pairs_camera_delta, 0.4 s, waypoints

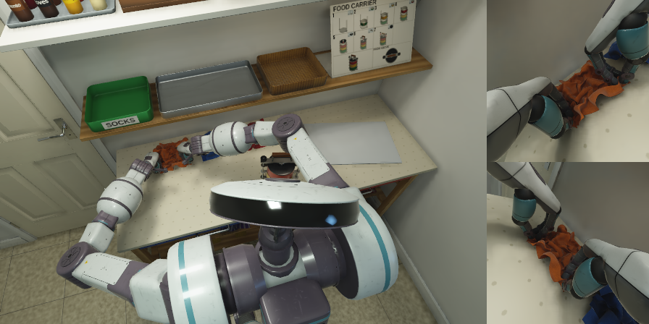R -295 -6 1506, 0 56 83, -71 -58 39, 0, tips 23 51 152, 31 68 154, 6 65 152. L -448 38 1481, 0 48 88, 18 87 -47, 0, tips 22 -53 150, 30 -69 153, 7 -67 151. Base. Camera 2036, -2 -58 -81

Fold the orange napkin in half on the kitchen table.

R: position x=+2 y=-2 z=-9 rotation rx=-0.1 ry=+0.1 rz=-0.1 thumb thumb_x=+1 thumb_y=+21 thumb_z=-8 index index_x=-2 index_y=-16 index_z=-7 middle middle_x=+1 middle_y=-3 middle_z=-1 | L: position x=-2 y=-3 z=-11 thumb thumb_x=+2 thumb_y=-16 thumb_z=-6 index index_x=+0 index_y=+14 index_z=-5 middle middle_x=+0 middle_y=+2 middle_z=+0 | base forward=+0 left=+0 turn_left=+0.0
